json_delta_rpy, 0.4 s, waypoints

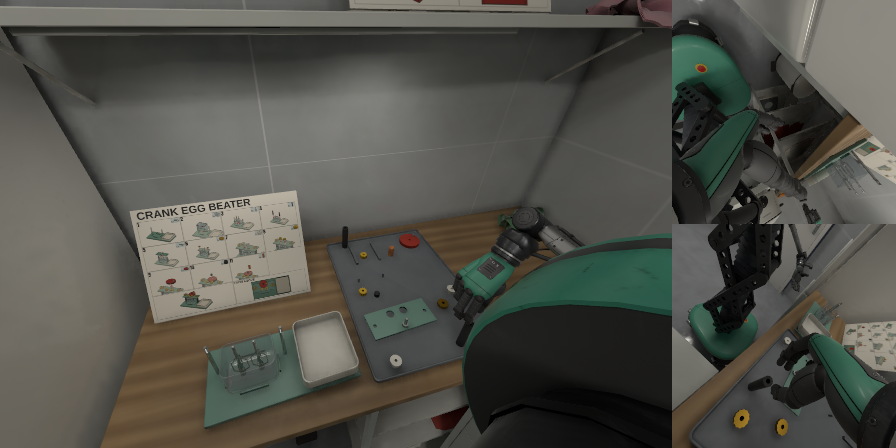R 208 -506 992, 0 0 -100, 9 100 0, 30, tips 15 24 124, 24 69 125, 6 69 125, -10 40 66, -22 39 60. L 275 231 834, 37 -91 18, -12 15 98, 96, tips 15 12 123, 21 -106 124, 4 -106 125, -13 -107 122, -28 -104 102. Base. Head -34 36. Camera 74 -49 1501, 67 -45 -59, -56 -83 0

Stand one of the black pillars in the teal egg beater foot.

{"right": {"position": {"x": -4.1, "y": -5.2, "z": -43.7}, "rotation": {"roll": 0.0, "pitch": 0.1, "yaw": -0.1}, "thumb": {"thumb_x": 0.0, "thumb_y": 1.5, "thumb_z": 0.0}, "index": {"index_x": 0.0, "index_y": -1.5, "index_z": 0.0}, "middle": {"middle_x": 0.0, "middle_y": -1.5, "middle_z": 0.0}, "ring": {"ring_x": 0.0, "ring_y": 0.0, "ring_z": -0.6}, "little": {"little_x": 0.2, "little_y": 0.0, "little_z": 0.1}}, "left": {"position": {"x": 0.1, "y": -0.1, "z": 0.0}}, "base": {"forward": 0.1, "left": -0.1, "turn_left": 0.0}}
